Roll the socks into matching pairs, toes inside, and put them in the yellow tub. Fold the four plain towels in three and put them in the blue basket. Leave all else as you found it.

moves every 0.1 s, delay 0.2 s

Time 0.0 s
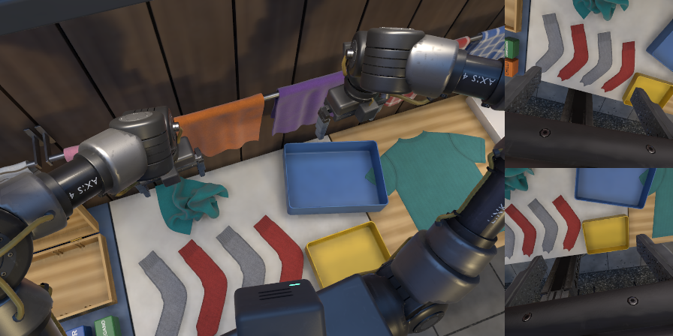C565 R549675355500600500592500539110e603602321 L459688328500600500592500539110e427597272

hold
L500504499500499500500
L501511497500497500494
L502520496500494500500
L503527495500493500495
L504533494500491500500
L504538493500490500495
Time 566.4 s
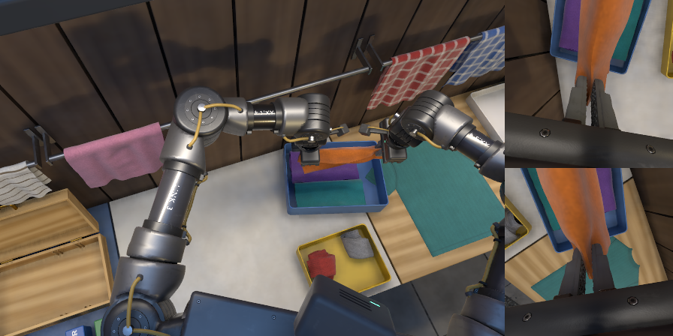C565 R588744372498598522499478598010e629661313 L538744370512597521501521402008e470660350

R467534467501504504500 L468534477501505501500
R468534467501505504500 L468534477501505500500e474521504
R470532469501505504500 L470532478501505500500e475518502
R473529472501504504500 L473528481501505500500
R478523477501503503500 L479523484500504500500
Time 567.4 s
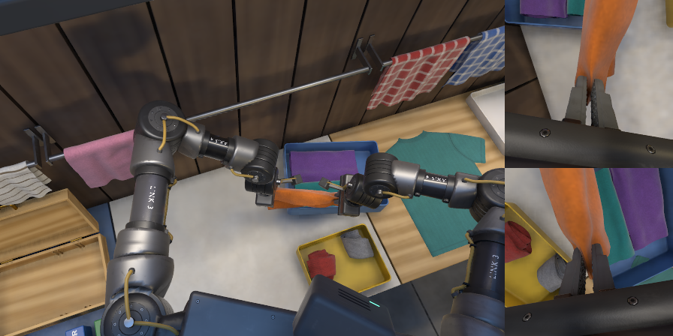C565 R564770348491596525511476596010e626681315 L514769353515596522488524404008e451676352

hold
B500500502
B500500510
R500500500 B500500524
B500500538
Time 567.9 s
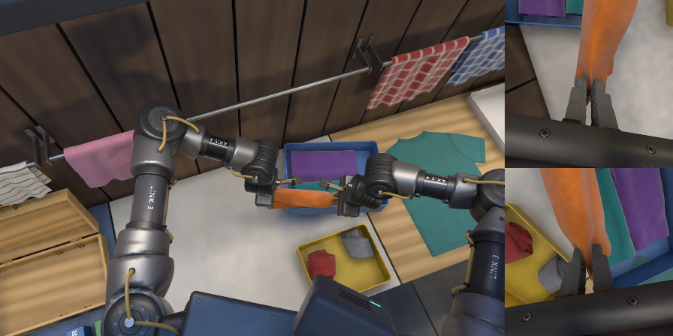C565 R564770348491596525512476596010e625681317 L514770353515596522489524403008e450676352

R497500501 L497499500 B500500551
B500500561
B500500567
L499500499 B500500570
R500499499500499500500 B500500571
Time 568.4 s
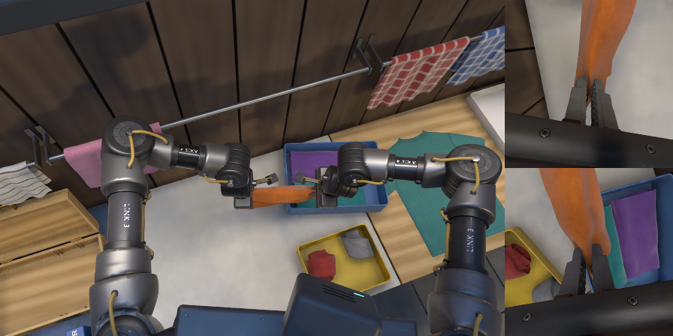C565 R545770354487596524497476597010e610682332 L494769352511596524503524403008e432675341

B500500568
B500500561
B500500552
B500500539
R502500500 B500500525
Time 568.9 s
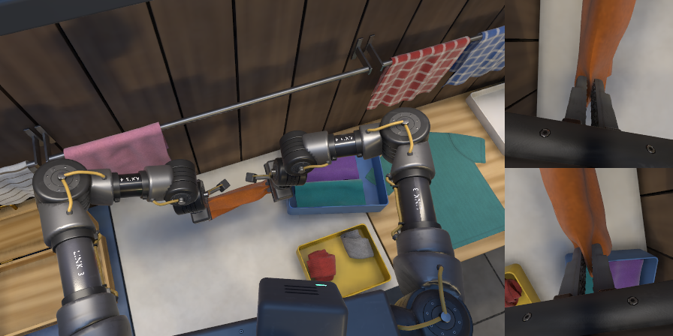C565 R511770358481596519472476593010e580681353 L463769343505596526528524407008e405675316

R503500500 L502499501 B500500511
R504500500 L503499501
L502500501
hold
hold
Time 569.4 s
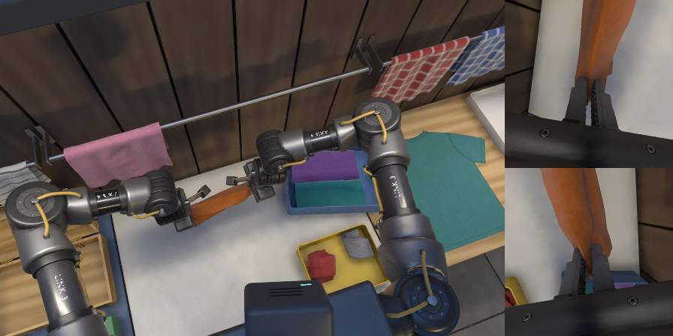C565 R500770357480596518464476590010e570682359 L453769338503596526536524410008e399675306

hold
R499501500 L499501500
R498508499501500500500 L497508500501500500500
R495516499502501501500 L494516501502501501500
R491526498504501501500 L490526501503501501500
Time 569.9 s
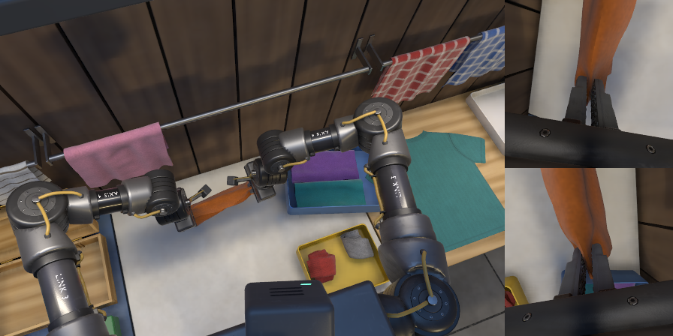C565 R500770357480596518464476590010e570682358 L453770338503596526536524410008e399676307

R488532498505502501500 L486533501504502501500
R487536497505502501500 L485537501505502502500
R487534498505502502500 L485535501505502502500
R490529498504501502500 L488529501504501501500e494520491
R493522498503501502500 L491522501504501501500
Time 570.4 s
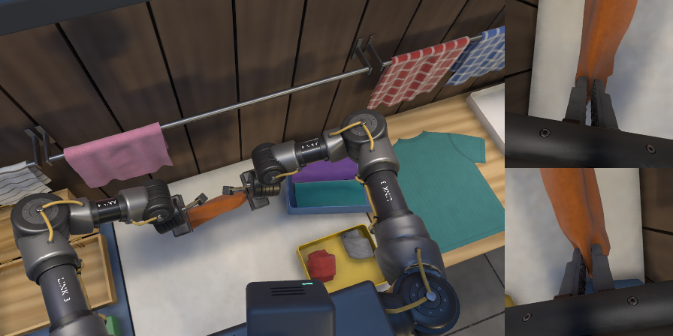C565 R496783356479595523467471590010e564692357 L448783339501595531533529410007e395686303

R496512499502501501500 L495512501
hold
hold
hold
hold
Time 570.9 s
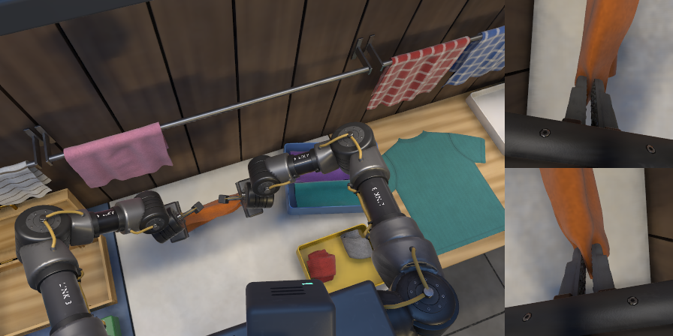C565 R492792356478593528469466589009e561700354 L444793339501593536531534411007e393693300

hold
R500500500501500500500
L501499500
hold
hold
hold
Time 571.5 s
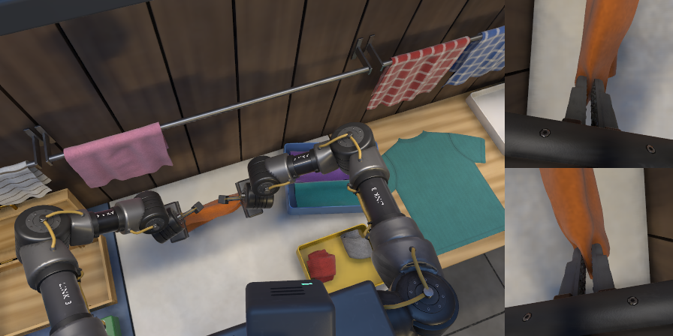C565 R492792356478593528469466589009e561700354 L445792339501593536531534411007e393693300

hold
R501505499501500501500 L500505499501500500500
R502511497e501506498 L501512497
R502518496502500501500e499511496 L501519495502500501500
R502521495503500501500 L503522494502500501500
R503523493 L502523493502500501500
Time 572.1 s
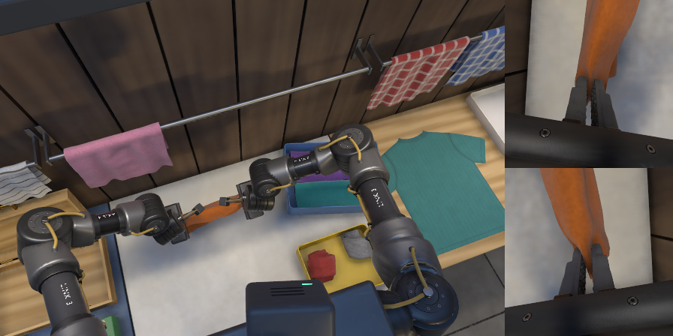C565 R493795355477593529470465589009e562702354 L445795339501593537531535411007e393695300

R504522492 L504522492502500501500
R505520489 L505519489
R506517486 L506517486500500500500
R508516482500500500500 L507516482
R509515480499500500500 L508515480499500499500e504511497
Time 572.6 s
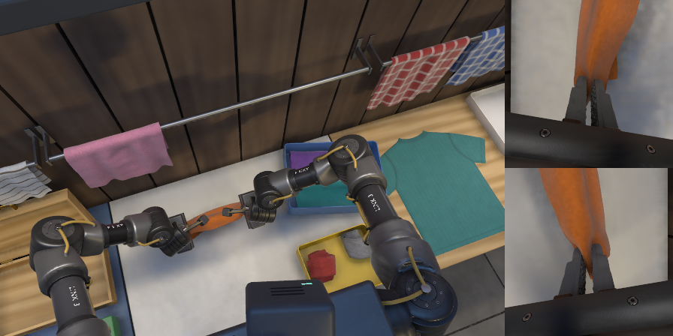C565 R495807350477592531470463588009e562711350 L447807334499592539530537412007e395705297

R510513478498500500500 L510513477498500499500
R510511477498500499500e502508496 L510511477498500499500
R510509476498500499500e501508497 L510509476497500499500
R509507476497500499500e501508496 L510507477497500499500
R510506475496500499500e503508496 L510506475496500499500
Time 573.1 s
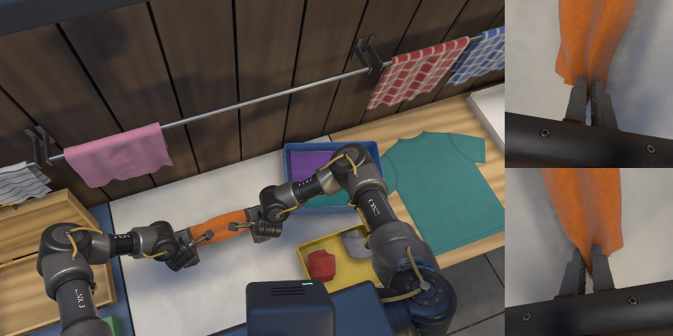C565 R499813340478593528470466589009e564715348 L451813324501593536531534411007e397710296

R511506474495500498500 L511506474496500499500
R512506474495500498500 L512506474495500498500
R511505475495500498500 L511505474495500498500
R510505476495500498500 L510505476495500498500
R509504478495500498500 L508504479496500499500e505505500
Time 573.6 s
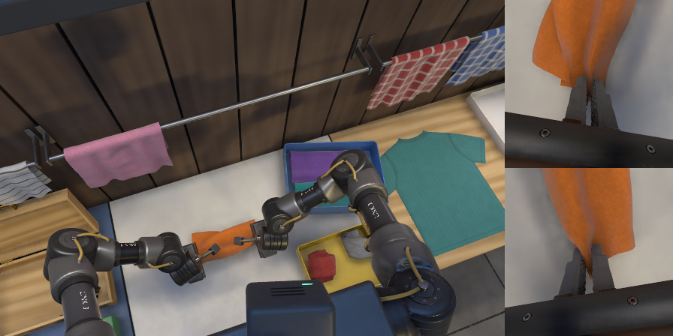C565 R505816326480596521469473591009e566720346 L457816310503596529531526409007e399716294

R508503482 L507503482496500499500
R506502487497500499500 L506502486497500499500
R503501493
R501500497 L501501497499500500500
L500500500
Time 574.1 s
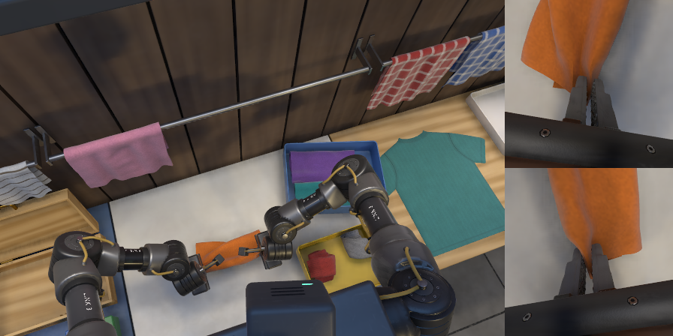C565 R508818319482597516469479593009e567723344 L460818302505597524532521408007e400718293

hold
hold
R500500500498501500500 L499499502498502500500
R500500500497503499500 L498499505497503499500
R500501500495505498500 L497499509496505499500
R500501500494506498500 L497499510495506498500
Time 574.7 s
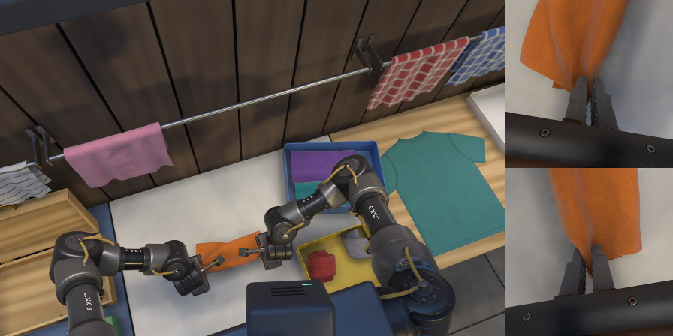C565 R508818318482597515469480593009e567723344 L460818302505597523531520407007e400718294

R500501500494507498500e497498501 L497499511494507498500
R500500500495507499500 L497499511494507499500
R500500499495507499500 L497500512495507499500
R500501500496507499500 L498501511495507499500
R500502500496507499500 L498502512496507499500
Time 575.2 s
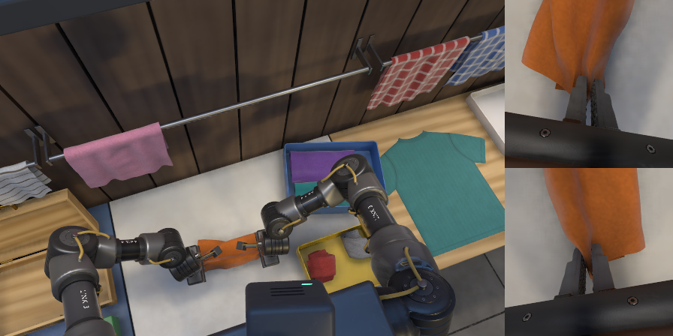C565 R508818318486599508478489597009e566722344 L459817307509599514522512403007e399714296

R500502500496507499500 L498502512496507499500
R500502500496506500500 L498502510497506500500
R500502500497505500500 L499502508498504500500
L500501504499503500500
hold
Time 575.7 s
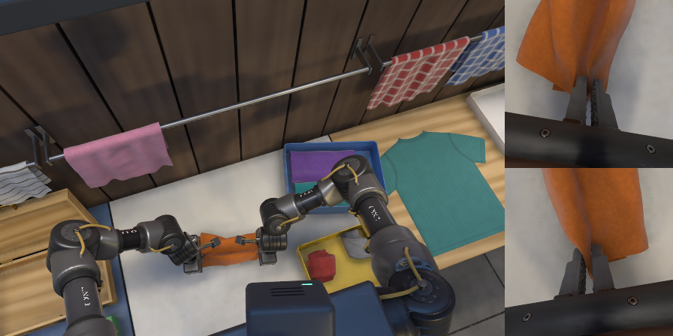C565 R508819318488599503489495599009e566723344 L458818313512599506511504401007e401711298

hold
hold
hold
L500501500
hold
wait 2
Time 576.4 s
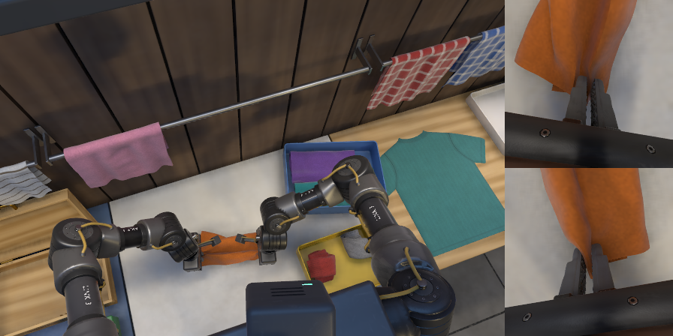C565 R508819318488599502491497600009e567723344 L458818314512599505508504400007e402711299

R500502500499500500514 L500502500499500500504
R500502500498500500511 L500503500498500500511
R500502500 L500504500497500500500
R500502500498500500504 L500503500497500500516
L500503500
R500501500499500499516 L500502500499500500509
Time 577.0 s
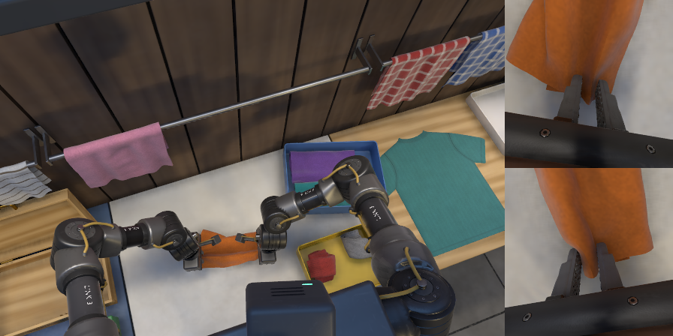C565 R508819318488599500491498600020e567723344 L458820314512599502508501400024e403711299

R500501500 L500501500500500501500
R500501500500500499508 L499501500500500501507
hold
R500501500500500499504 L500501500500500501505
hold
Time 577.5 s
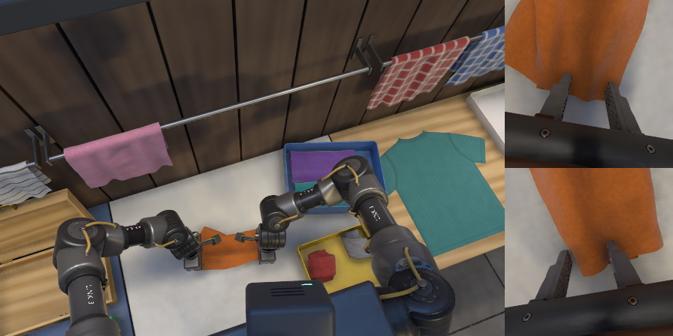C565 R508820318489599499491500600044e566723344 L458820314511599501508500400041e404712299

hold
R500497500 L500497500
R500494500 L500494500500500499503e497493502
R501490500500500501500 L499489500
R501487500500500501504 L499486500500500499500
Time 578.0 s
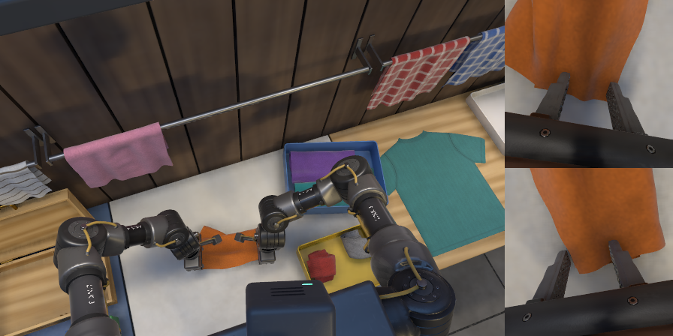C565 R508819318490599499491500600048e566723344 L458820314510599501508500400049e404712300

R501487500500500501500 L499486500
R501489500 L499489500500500499500
R501494500500500500497e501494504 L499494500
L500498500500500500504
hold
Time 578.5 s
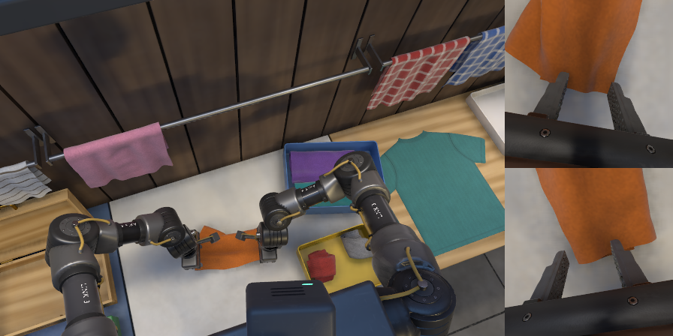C565 R508814318488599499491500600052e567721345 L457814314512599501508500400049e401707300

hold
L500500500500500500497
hold
hold
R499502501498500499494 L500504493500500501493
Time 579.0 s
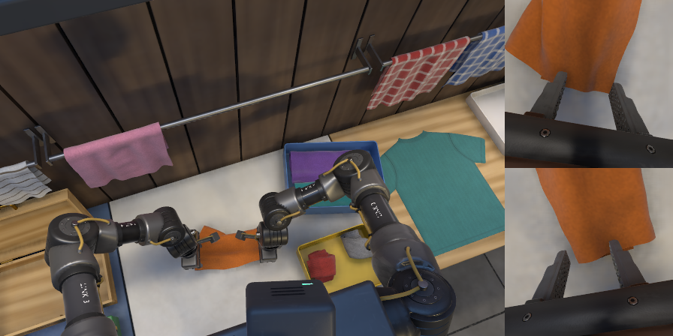C565 R508814318488599499491500600049e567720346 L457814314512599501508500400053e401707300

R499505503496500498487 L500508487500500502486
R499507505494500496500 L501512483500500504500
R499508505494500495500 L500513485500500504500
R498509504495500496500 L500514489499500503500
R499509503496500497500 L500514494500500502500
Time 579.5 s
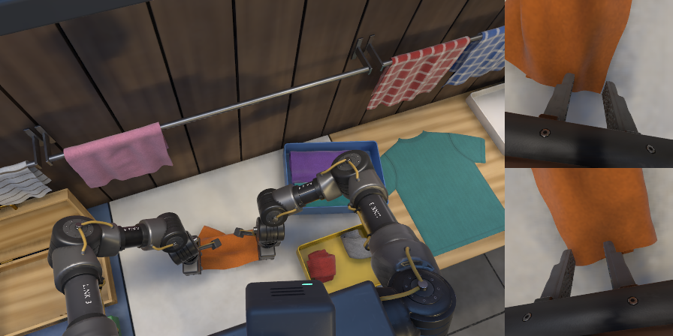C565 R508816320492599493491506599036e565720346 L457817309508600501508500400036e402710300

R500508502497500497500 L500512497500500502500
R500506501498500497503 L501509498500500501503
R500504500499500499497 L500505500500500501497
R500502500500500500492 L500503499500500500494
R500501500501500500490
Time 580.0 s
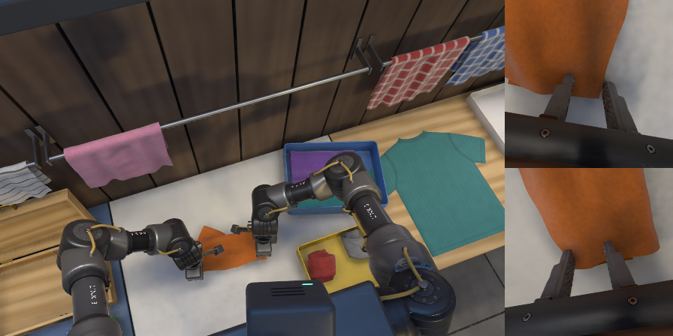C565 R508819321498599488492512599036e561721345 L457822307505600501508501400036e405714299

R500501499501500500490 L500503499499500500492
R500501497502500500500
R500501496503500500490 L500503498499500500490
R501501495503500500490 L500503498499500500490
R501501495503500500490 L500503498498500500494
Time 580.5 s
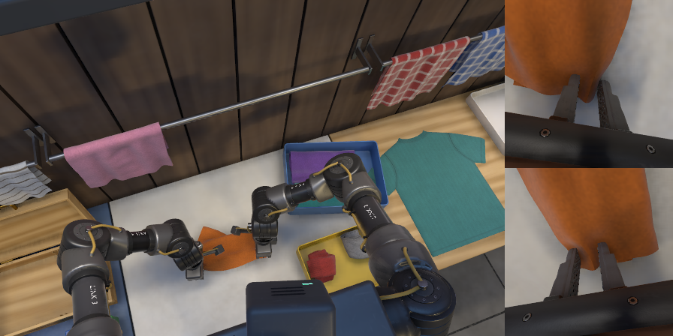C565 R508820320497599490492510599019e561721345 L457822307505600502509501400017e405714299

R501501496
R500501496501500500493 L500502499499500500497
R500501496501500500500
R500501496501500500494
R501501497501500500494
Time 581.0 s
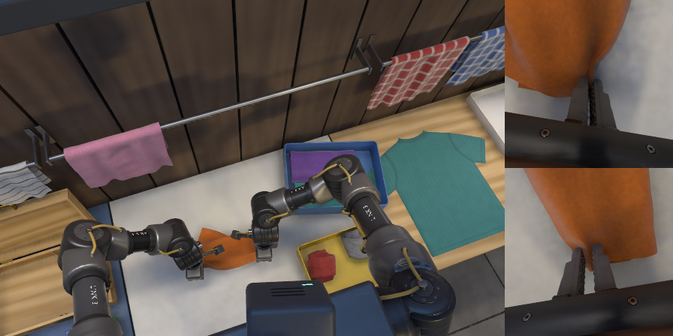C565 R508820318497600494492506599012e560722344 L458823307505600501509501400005e406715299

R501501498500500500494
hold
R500501499
hold
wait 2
R500498499499499500500 L499500499
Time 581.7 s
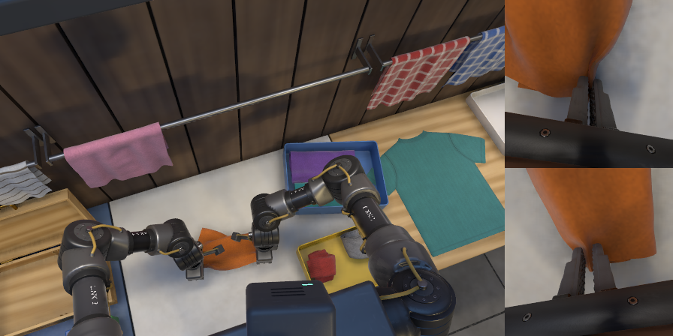C565 R508820317497600495492505600011e560723344 L458823307505600501509501400005e406715299

R500494499497499500500 L499499499
R500490500496500499500 L500497499
R501487501495500499500 L500495500e500494503
R500487500495500500500 L500494501
R500489500496500500500 L500495501
R500494500497500500500 L500497500
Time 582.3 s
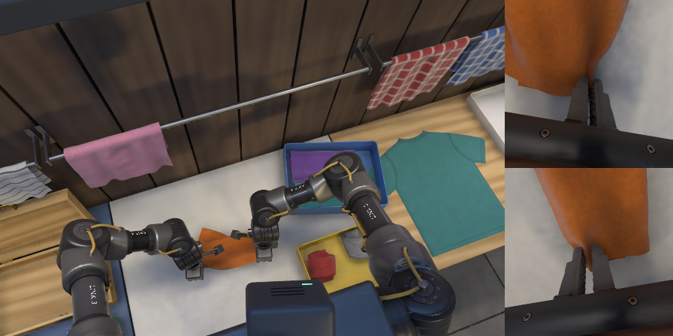C565 R508815317498599489492511599010e561720346 L457821307505600501509500400005e405713300

hold
hold
hold
R500495499498500499500 L500498499
R500491498497500499500 L500496499
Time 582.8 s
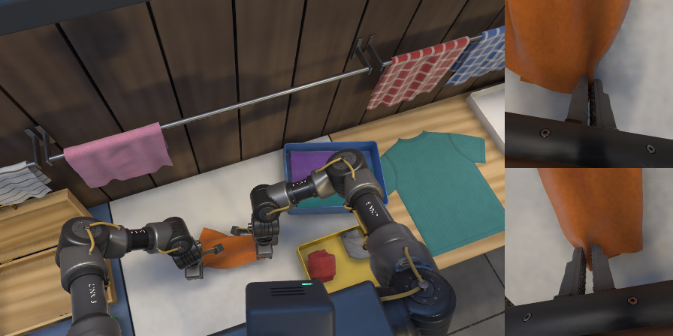C565 R508813317497599486492514599010e562719346 L457820307505600501509500400005e405712300

R499486498495500500500e499490506 L500493500
R499484498494500500500 L500492500
R499484499494500499500 L500492500
R500487498495500499500 L500494500
L500497500
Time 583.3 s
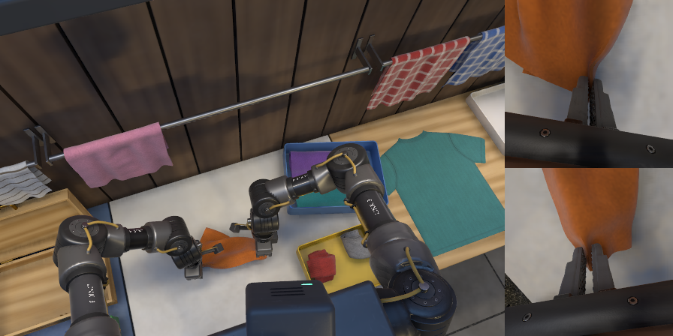C565 R508807317498598479492521598009e561715348 L457817307505600501509500400005e404711300

R500497499 L500499500
R500500500499500500500
R500500500
hold
hold
